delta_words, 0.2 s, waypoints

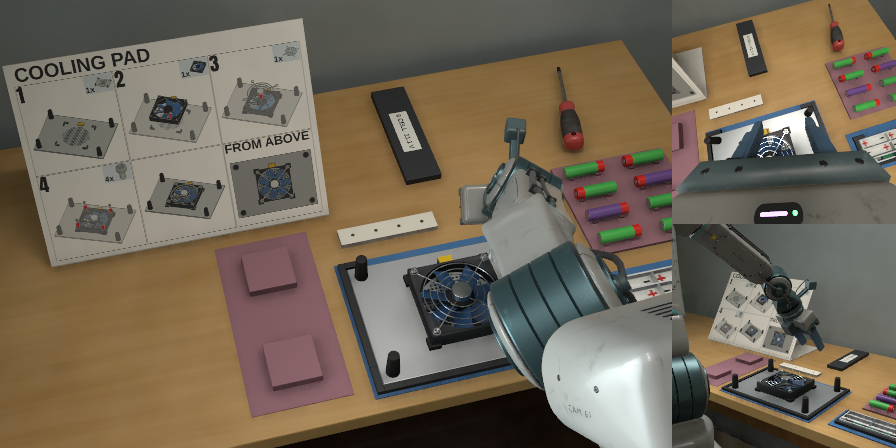R 204 1036 883, -1 81 59, 100 -1 3, 60. Base. Camera 1181, -1 77 64, 100 1 0

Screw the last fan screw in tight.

done
